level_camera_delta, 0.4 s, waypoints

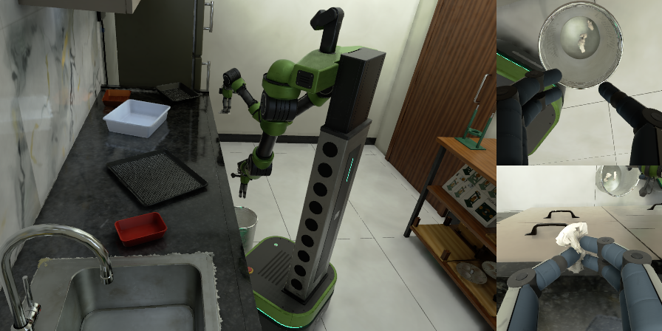R -45 811 2012, -2 100 -1, 24 0 -97, 0, tips 0 -7 143, 12 9 145, -12 9 145. L 108 1233 1803, 0 100 0, 15 0 99, 41, tips 0 31 145, 12 -28 146, -12 -27 146. Base. Camera 1709, 6 50 86, 99 -11 0

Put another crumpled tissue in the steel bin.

R604621532500496500500t500506497i500494498m500494498 L478384490504493509511t500504500i500494500m500493500 B500500500
